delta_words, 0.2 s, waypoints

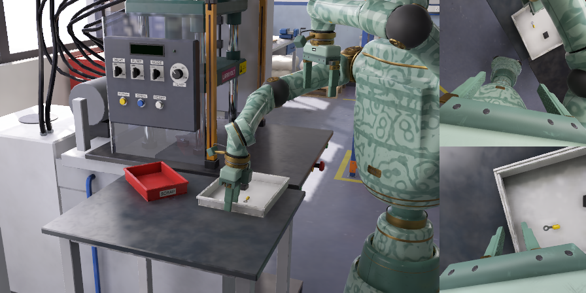R 32 596 1267, -11 99 4, 41 1 91, 36. L 274 283 1344, 0 100 0, -40 0 92, 110. Camera 1471, 0 32 95, 100 0 0

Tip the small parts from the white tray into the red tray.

R down 4 tipaway 0 L right 0
